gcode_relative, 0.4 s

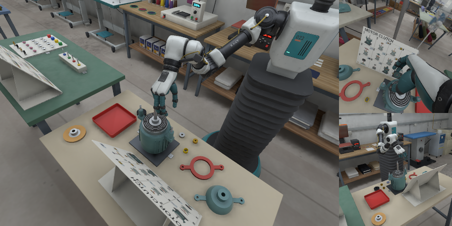R 583 -374 315, 8 31 -95, 97 -23 0, 44, tips 15 17 124, 24 76 126, 6 76 126, -10 40 66, -22 39 59. Base. Camera 1012 -185 770, -64 -28 -71, -47 88 8

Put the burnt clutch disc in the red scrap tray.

G91 G1 X-16.3 Y-53.4 Z-57.2 A-0.1 B0.1 C0.6 S43.9
